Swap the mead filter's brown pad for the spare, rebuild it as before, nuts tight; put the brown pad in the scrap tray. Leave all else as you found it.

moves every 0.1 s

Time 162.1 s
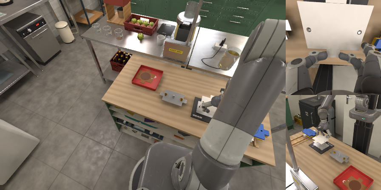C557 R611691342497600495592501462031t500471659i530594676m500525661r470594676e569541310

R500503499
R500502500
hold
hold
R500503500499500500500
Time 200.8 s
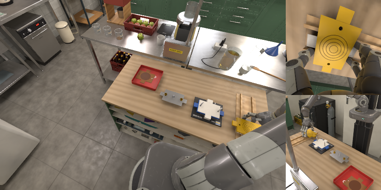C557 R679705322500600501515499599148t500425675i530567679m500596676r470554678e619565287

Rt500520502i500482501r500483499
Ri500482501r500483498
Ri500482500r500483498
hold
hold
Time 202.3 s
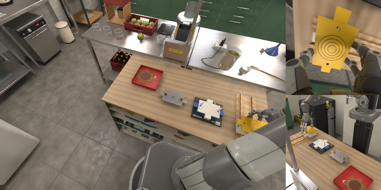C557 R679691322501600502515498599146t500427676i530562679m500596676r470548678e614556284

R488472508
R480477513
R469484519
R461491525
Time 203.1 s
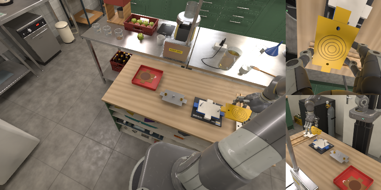C557 R653680338501600502515498599146t500427676i530562679m500596676r470548678e596543291

R455500528500500501500
R456500528e483495510
R458501526e485497511
R461503524e485498512
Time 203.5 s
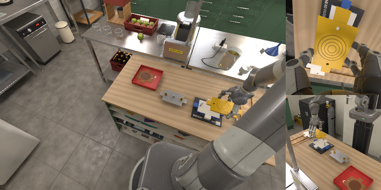C557 R633680350500600502515498599146t500427676i530562679m500596676r470548678e587541296

R470506518e490501512
R481509512e495504509
R491510505e500505507
R498508501e503504504
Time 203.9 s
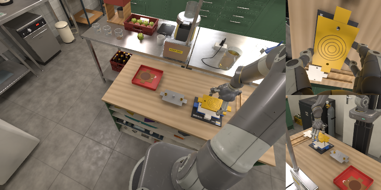C557 R621684357500600501515499599146t500427676i530562679m500596676r470548678e584542301

R500504500e503502502
Re501501500
hold
hold
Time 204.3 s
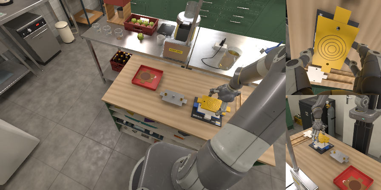C557 R621685357500600502515498599146t500427676i530562679m500596676r470548678e585543301

hold
hold
R500502502499500500500
R500504504499500501500
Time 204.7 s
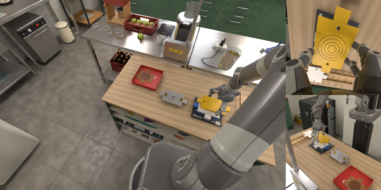C557 R621686358500600501515499599146t500427676i530562679m500596676r470548678e585543302

R501505504
R501504502
R500503500
R500502500
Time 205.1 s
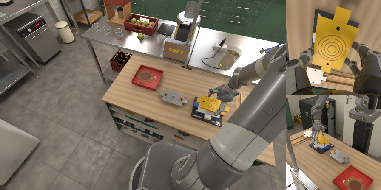C557 R621688359499600501515499599146t500427676i530562679m500596676r470548678e586545303

R500501500
R500500500
R500499500499501500500
hold
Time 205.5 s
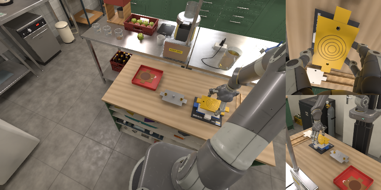C557 R622688359499600500516500599146t500427676i530562679m500596676r470548678e586545304

R500500500500500500500
hold
hold
R500501500
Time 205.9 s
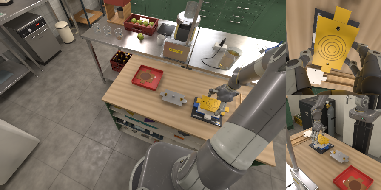C557 R622688359499600500516500599146t500427676i530562679m500596676r470548678e586545304

R500504500499499501500
R500506500
R500506500
R500503500
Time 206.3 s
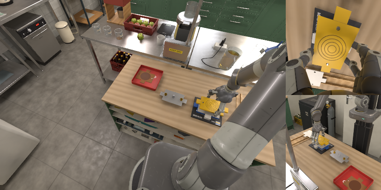C557 R621691359498600499515501599146t500427676i530562679m500596676r470548678e587547305

hold
hold
R500502500501501500500
R500506499502501499500
R500511499
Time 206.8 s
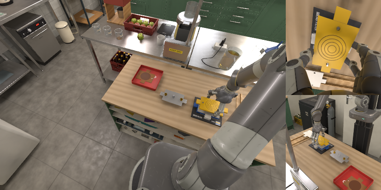C557 R622692359499600500516500599146t500427676i530562679m500596676r470548678e588547305

R499514500501500500500
R499514500
R500512499
R500509500
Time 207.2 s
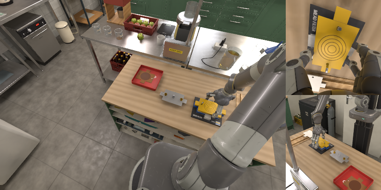C557 R622699359499600502516499599146t500427676i530562679m500596676r470548678e590551308

R500506500
R500503500
hold
hold
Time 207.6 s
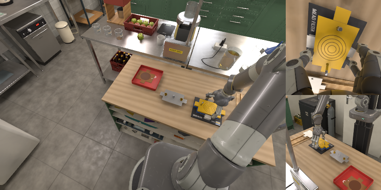C557 R622700359499600501516499599146t500426676i530562679m500596676r470548678e590552309

Ri500491500r500490499
Rt500513503i500497501m500499500r500498501
Rt500501504i500515500m500498501r500529502
Rt500487502i500541492m500496502r500553493
Rt500483500i500554481m500496502r500569478
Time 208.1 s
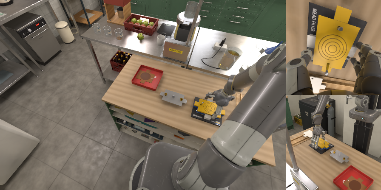C557 R622700359499600501516499599149t500421679i530590677m500593677r470587678e590552309

Ri500539483r500544482
Rt500491498r500524485
Rt500494498i500511491r500509492
hold
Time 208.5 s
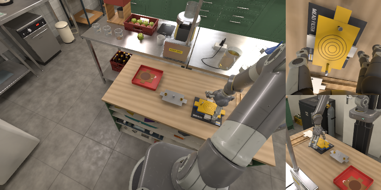C557 R622701359499600502516499599152t500409676i530621660m500591678r470622659e591552308

R500499500t500502499m500495500
R500495500t500511499m500487500
R500489500t500511500
R500479500t500510499m500489499
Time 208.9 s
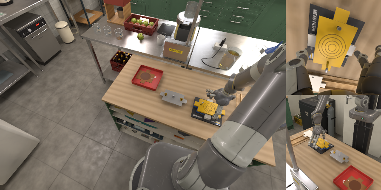C557 R622697359499600502516499599137t500419676i530624657m500579678r470624657e590550307

R499472499t500508500m500489500
R500470499t500507500m500488500
R502472498500502500500t500506500m500488500
R508476493500508500500t500507500m500488500
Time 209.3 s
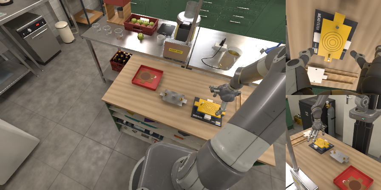C557 R622684358500600502519498598114t500427676i530624657m500564678r470624657e586543302

R514481484499515500500t500507500m500488500
R524488472499526500500t500508499m500488500
R534493463499537500500t500508499m500488500
R539497457500542501500t500509499m500488495
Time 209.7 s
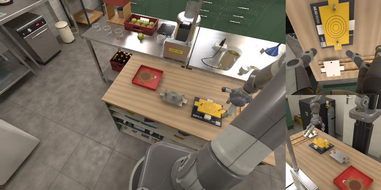C557 R635679344500600501560499580091t500435676i530624657m500550678r470624657e585539297

R541499454500544500500t500509500m500488490
R541500453499545500500t500510500m500487484
R540500454499545500500t500510500m500496492
R539501456499543500500t500510500m500497493
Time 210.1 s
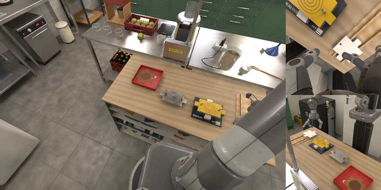C557 R651679326500600501596500530068t500444676i530624657m500536664r470624657e589540293

R536503459500539500500t500512493m500499497
R531509465500533500500t500512488m500498497
R526517471499528500500t500512485
R519527479499521500500t500509494i500499501m500496498r500499501
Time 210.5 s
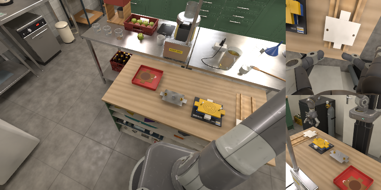C557 R665683310499600500597501476052t500459666i530624657m500535661r470624657e597545293

R513534485500514500500t500508502i500495504m500487495r500497503
R508534491500508499500t500497503i500501500m500501500r500501500
R504530496500504499500t500499495
R500522499t500498495r500501499
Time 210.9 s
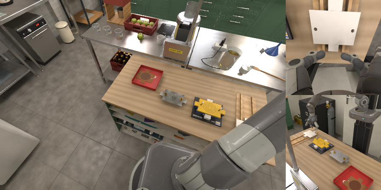C557 R669698306499600500592501461045t500463664i530624657m500532660r470625657e605555296

R500514500500500499500t500499496
R500506500t500499498
hold
hold
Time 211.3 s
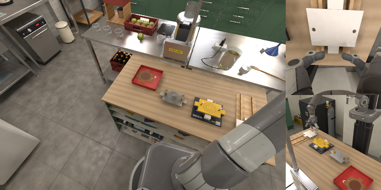C557 R669702306500600500592500461049t500463659i530625656m500535661r470624657e607557297

hold
hold
R500504499
R501509499500499500500
R501513499
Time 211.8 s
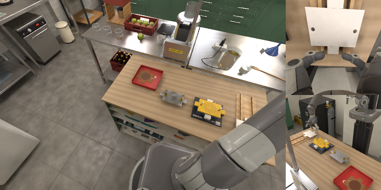C557 R669704305500600500592500462049t500463659i530625656m500535661r470624657e608558297

R500514500
R499511501
R499508500
R500504500
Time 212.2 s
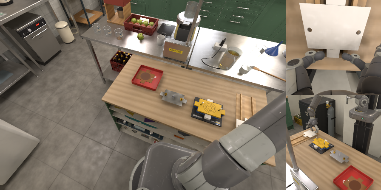C557 R669709305500600500593500462049t500463659i530625656m500535661r470624657e610561297

hold
R500500500
hold
Rt500504499m500496499
Rt500512499m500488499
